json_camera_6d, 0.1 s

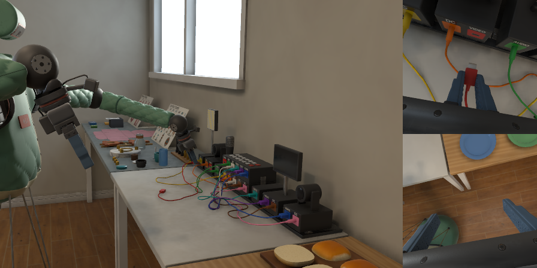R -253 47 858, 38 88 30, 36 16 -92, 110. L -36 133 1962, 35 88 33, 41 16 -90, 19. Base. Camera 549, 2 -99 -17
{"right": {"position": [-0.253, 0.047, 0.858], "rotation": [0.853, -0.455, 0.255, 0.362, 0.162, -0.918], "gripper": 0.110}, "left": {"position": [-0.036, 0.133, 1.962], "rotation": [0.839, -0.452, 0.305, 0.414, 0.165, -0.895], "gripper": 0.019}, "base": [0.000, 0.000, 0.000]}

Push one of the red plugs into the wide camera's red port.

{"right": {"position": [-0.253, 0.047, 0.858], "rotation": [0.853, -0.455, 0.255, 0.362, 0.163, -0.918], "gripper": 0.110}, "left": {"position": [-0.019, 0.153, 1.983], "rotation": [0.858, -0.445, 0.256, 0.360, 0.167, -0.918], "gripper": 0.000}, "base": [0.000, 0.000, 0.000]}
